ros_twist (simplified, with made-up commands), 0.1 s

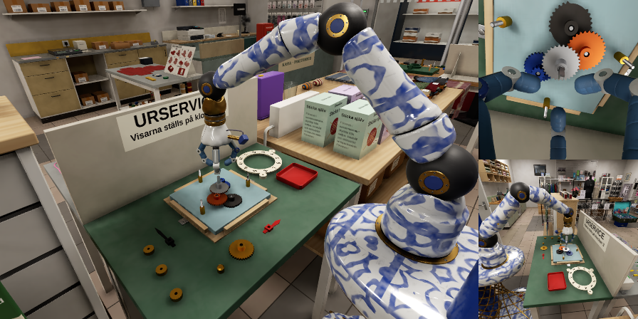R 568 143 121, 0 0 -100, 23 97 0, 40, tips 0 -29 132, 23 14 132, -24 14 132. Base. Camera 11 580 549, 63 -60 -49, -70 -72 -2

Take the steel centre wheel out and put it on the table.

twist: {linear: {x: -0.004, y: 0.007, z: -0.135}, angular: {x: 0.00, y: 0.00, z: 0.00}}
gripper: {position: 0.041}
thumb: {thumb_x: 0.000, thumb_y: 0.000, thumb_z: 0.000}
index: {index_x: 0.000, index_y: 0.000, index_z: 0.000}
middle: {middle_x: 0.000, middle_y: 0.000, middle_z: 0.000}
cmd_vel: {linear: {x: 0.000, y: 0.000}, angular: {z: 0.00}}
